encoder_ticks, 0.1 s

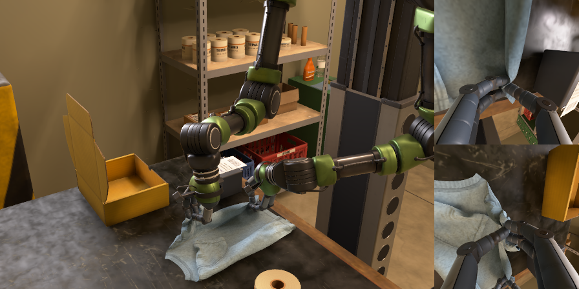R joints -25 13 87 12 -94 117, 501 -64 933, 0 -45 -89, 0 -89 45, 0, tips 0 -5 141, 12 6 144, -12 5 144. L joints -31 -19 101 68 -59 95, 289 -71 883, -1 -46 -89, 0 -89 46, 0, tips 0 5 141, 12 -6 144, -12 -6 144. Torso joints 760. Base. Camera 1047 750 1612, -54 -71 -44, -80 61 0
1765,2193,3038,2183,978,3374,0,0,-5,141,12,6,144,-12,5,144,1693,1828,3200,2823,1382,3127,0,0,5,141,12,-6,144,-12,-6,144,760,0,0,2048

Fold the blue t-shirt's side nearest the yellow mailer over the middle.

1720,2222,2977,2138,997,3410,0,0,17,127,12,-14,134,-12,-13,134,1728,1822,3182,2889,1359,3059,0,0,-17,128,12,13,134,-12,13,134,760,0,0,2048
